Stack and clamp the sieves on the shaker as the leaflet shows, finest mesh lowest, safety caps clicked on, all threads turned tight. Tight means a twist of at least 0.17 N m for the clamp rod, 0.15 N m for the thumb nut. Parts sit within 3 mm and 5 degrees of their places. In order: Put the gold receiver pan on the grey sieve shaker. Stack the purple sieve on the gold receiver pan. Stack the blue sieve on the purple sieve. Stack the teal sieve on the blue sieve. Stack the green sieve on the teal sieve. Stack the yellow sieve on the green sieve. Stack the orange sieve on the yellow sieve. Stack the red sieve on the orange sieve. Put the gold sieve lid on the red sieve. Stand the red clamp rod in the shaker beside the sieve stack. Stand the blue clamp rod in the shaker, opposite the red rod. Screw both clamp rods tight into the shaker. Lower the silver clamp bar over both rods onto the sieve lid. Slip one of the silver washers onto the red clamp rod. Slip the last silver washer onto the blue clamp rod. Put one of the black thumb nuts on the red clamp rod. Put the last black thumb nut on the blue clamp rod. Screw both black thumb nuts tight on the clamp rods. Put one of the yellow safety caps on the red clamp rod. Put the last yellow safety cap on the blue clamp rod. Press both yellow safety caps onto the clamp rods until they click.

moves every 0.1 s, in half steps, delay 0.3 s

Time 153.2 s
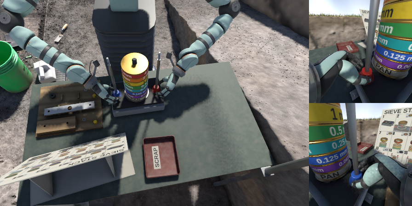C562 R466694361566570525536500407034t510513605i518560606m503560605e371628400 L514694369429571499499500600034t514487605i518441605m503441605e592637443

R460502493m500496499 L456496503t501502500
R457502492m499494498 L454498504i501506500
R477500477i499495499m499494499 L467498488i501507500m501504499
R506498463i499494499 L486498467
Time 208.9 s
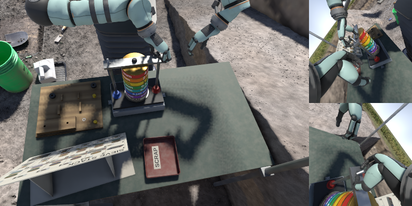C562 R511641371500600501577501437014t514521591i514558591m505537562e419599381 L549641384500600500586500551042t513488604i518433605m503433605e602578456

R487450499500506500500
R470466491500504500500
R447482481500506500500
R420492471500510500500
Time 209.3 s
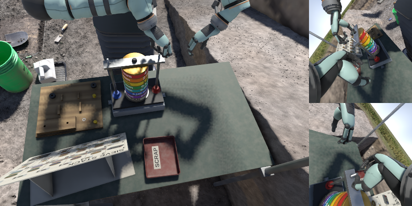C562 R512632371500600501575501433014t514521591i514558591m505537562e419593381 L549641384500600500586500551042t513488604i518433605m503433605e602578456

R405498464500514500500
R400502464500518500500e419510508
R402502463500520500500e420512512
R402504463501518502500
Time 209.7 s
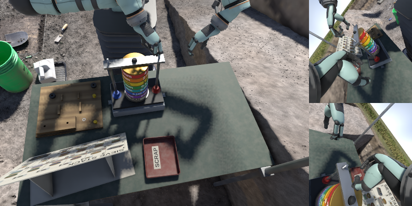C562 R501628366500600501571501430014t514521591i514558591m505537562e409590380 L549641384500600500586500551042t513488604i518433605m503433605e602578456

R402506463501516502500
R402506463500516500500
R401510461498516501500
R404516463498516501500
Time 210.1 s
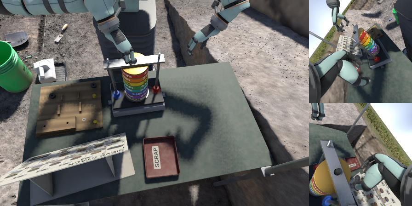C562 R479629358500600501561501421014t514521591i514558591m505537562e390592383 L548641384500600500586500551042t513488604i518433605m503433605e602578456

R406524464501516502500
R409534465501518502500
R415546469498518501500
R422560470498518501500
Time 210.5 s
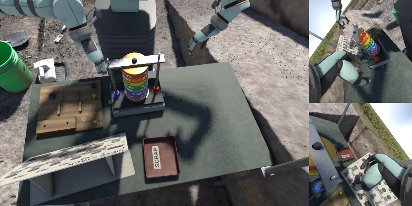C562 R458632349501600500551500414014t514521591i514558591m505537562e374594390 L548641384500600500586500551042t513488604i518433605m503433605e602578456

R431570475500520500500
R441580479500520500500
R454588483498520501500t500499500i500501500
R464594487498520501500
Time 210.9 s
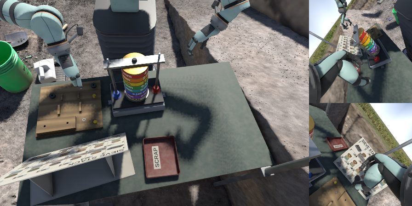C562 R440643341500600500539500408014t514521591i514558591m505537562e364599397 L548641384500600500586500551042t513488604i518433605m503433605e602578456

R475596491498518501500
R482600494498516501500
R488600498500516500500
R496600500500516500500
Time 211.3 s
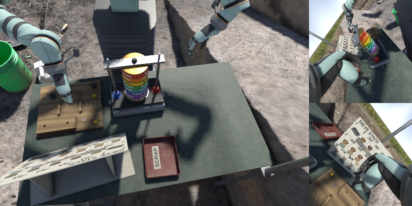C562 R429662337500600500524500403015t514520591i514558591m505537562e361609400 L548641384500600500586500551042t513488604i518433605m503433605e602578456

R499602503497514499500
R501602502497514499500
R501592502498514501500
R501576502498512501500e534542503
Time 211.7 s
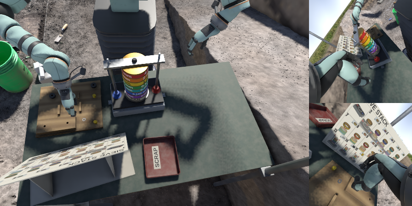C562 R426682335500600501514501401015t514520591i514559591m505537562e365623402 L548641384500600500586500551042t513488604i518433605m503433605e602578456

R501550502
R501520502500502500500
hold
hold
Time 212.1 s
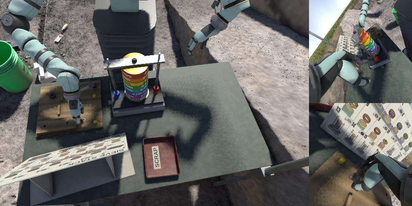C562 R426706335500600500502500400015t514520591i514559591m505537562e371635404 L548641384500600500586500551042t513488604i518433605m503433605e602578456

hold
hold
hold
hold
hold
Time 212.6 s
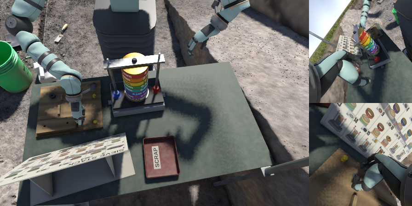C562 R427709335500600500501500400015t514520591i514559591m505537562e373637404 L548641384500600500586500551042t513488604i518433605m503433605e602578456

R498504501
R496512502
R495516504498502501500
R497516503
R499514503
R499512503
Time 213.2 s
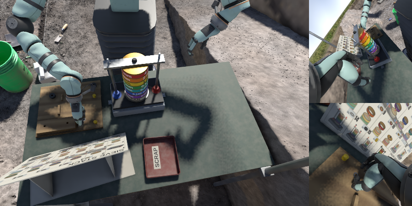C562 R426711335500600500501500400015t514520591i514559591m505537562e373637404 L548641384500600500586500551042t513488604i518433605m503433605e602578456

R498508501
hold
hold
Rt500503500i500498501
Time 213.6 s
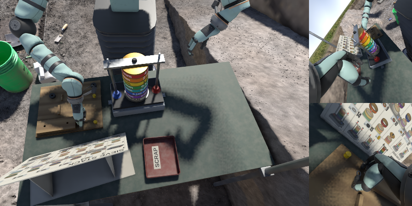C562 R426714335500600499500499400015t514520590i515558591m505537562e375639405 L549641384500600500586500551042t513488604i518433605m503433605e602578456

Rt500505500i500496501
Ri500496501
Ri500496501
Ri500496501
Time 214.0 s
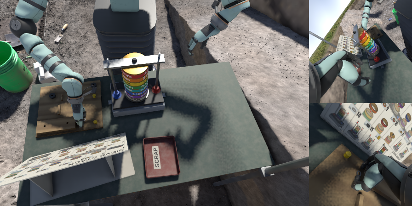C562 R426714335500600499500499400014t514521590i515558591m505537562e375639405 L549641384500600500586500551042t513488604i518433605m503433605e602578456

Ri500496501
Rt500502501i500496501
Rt500503501i500496501
Rt500503500i500496500
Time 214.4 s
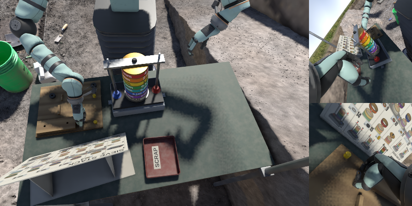C562 R426714335500600499500499400008t514525590i515554591m505537562e375639404 L549641384500600500586500551042t513488604i518433605m503433605e602578456

R497502503t500503500i500496501
Rt500500499i500498499
Rt501502498i501497498m500500497
hold
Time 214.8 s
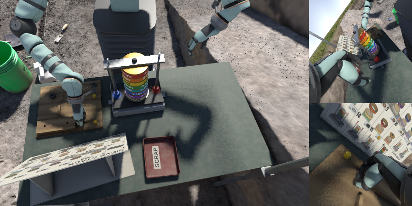C562 R426714335500600499500499400005t514526591i515550591m505537562e375639404 L549641384500600500586500551042t513488604i518433605m503433605e602578456

Rt501504499i501496499
Rm500500497
hold
hold
R499494503m500500497
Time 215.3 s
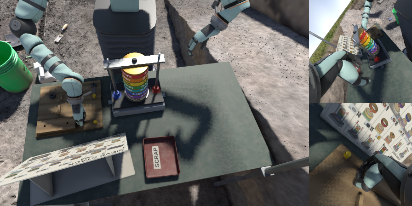C562 R426714335500600499500499400005t515526590i516550591m505537559e375639405 L549641384500600500586500551042t513488604i518433605m503433605e602578456

R499484503
R498474501500498500500
R499466503500496500500
R499444503500490500500
